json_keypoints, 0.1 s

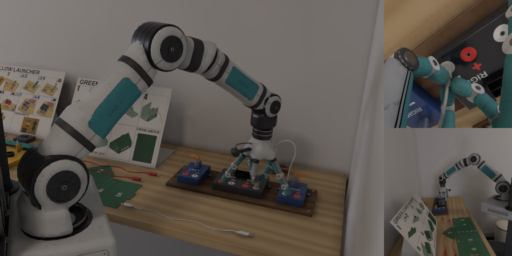R 655 170 61, -1 3 -100, 69 73 2, 6, tips 0 -11 132, 96 -31 142, 7 8 132, -7 9 133, -100 -33 140. Base. Camera 42 -788 617, 36 87 -33, 93 -37 3
{"arm": {"points": [656.2, 166.6, 180.7, 646.0, 160.9, 60.6, 663.9, 179.8, 61.0], "thumb": [0.0, -11.1, 132.2], "index": [96.1, -31.2, 142.4], "middle": [6.7, 8.5, 132.2], "ring": [-6.8, 8.9, 132.9], "little": [-99.9, -32.6, 140.0]}, "base": [0.0, 0.0, 0.000]}

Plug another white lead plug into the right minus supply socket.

{"arm": {"points": [655.8, 166.4, 178.4, 644.6, 160.0, 58.3, 663.8, 180.2, 58.6], "thumb": [0.0, -11.9, 132.2], "index": [95.3, -31.1, 142.5], "middle": [6.7, 9.6, 132.2], "ring": [-6.8, 10.0, 132.9], "little": [-100.2, -32.5, 139.4]}}
